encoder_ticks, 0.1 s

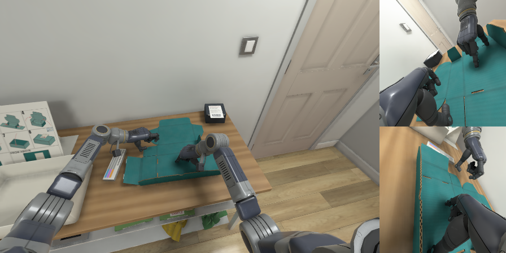R joints 1 26 -14 77 33 -77 -48, 520 -40 12, 0 0 -100, 49 87 0, 75, tips 15 -14 122, 15 108 123, 6 44 74, -10 40 66, -22 39 60. L joints 30 54 -55 42 101 -64 -83, 628 131 51, 14 -35 -93, -35 86 -38, 29, tips 16 -17 107, 16 -78 107, 6 -44 75, -10 -40 66, -21 -39 60. Torso joints 593. Base. Camera 114 -8 658, 72 -7 -69, -10 -99 0
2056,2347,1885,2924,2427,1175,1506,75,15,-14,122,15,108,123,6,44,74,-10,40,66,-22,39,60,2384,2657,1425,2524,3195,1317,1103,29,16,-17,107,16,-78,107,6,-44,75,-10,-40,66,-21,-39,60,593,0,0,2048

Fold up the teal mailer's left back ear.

2057,2339,1887,2913,2437,1189,1490,60,14,-8,123,17,111,121,6,44,74,-10,40,66,-21,39,60,2397,2666,1402,2530,3147,1350,1167,29,16,-17,106,16,-77,108,6,-44,75,-10,-40,66,-21,-39,59,592,0,0,2048
